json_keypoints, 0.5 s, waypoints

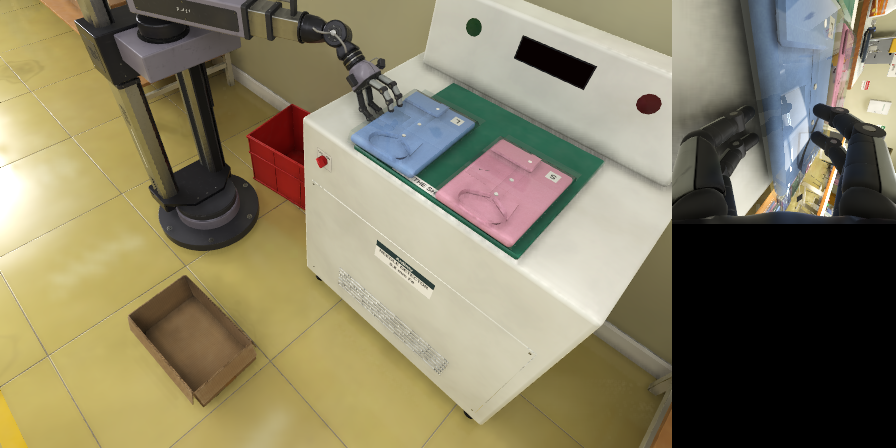R 784 255 904, 82 0 -57, 57 0 82, 65, tips 18 -40 146, 18 41 147, -18 41 146, -18 -40 146. Camera 1370 -555 1611, -43 46 -78, 70 71 4
{"arm": {"points": [686.0, 255.4, 972.8, 760.0, 255.3, 869.3, 808.5, 255.0, 938.5], "thumb": [18.4, -40.0, 146.4], "index": [18.4, 40.5, 146.6], "middle": [-18.4, 40.7, 146.5], "ring": [-18.4, -39.7, 146.5]}}

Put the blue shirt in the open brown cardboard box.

{"arm": {"points": [703.3, 252.6, 972.9, 776.7, 254.2, 868.2, 827.0, 255.1, 940.6], "thumb": [18.4, -42.8, 147.3], "index": [18.4, 40.6, 146.8], "middle": [-18.4, 40.4, 146.6], "ring": [-18.4, -44.0, 146.8]}}
